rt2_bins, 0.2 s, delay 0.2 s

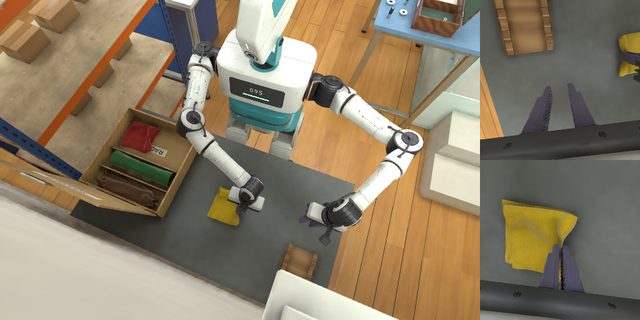R 491 58 823, 10 -16 -98, -2 99 -17, 5. L 474 318 943, -1 -26 -97, 0 -97 26, 30. Base. Camera 752 183 1983, -37 -16 -91, -35 94 -2

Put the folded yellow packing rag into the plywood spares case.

0 127 126 134 128 128 128 255 128 128 128 128 128 128 195 128 128 128
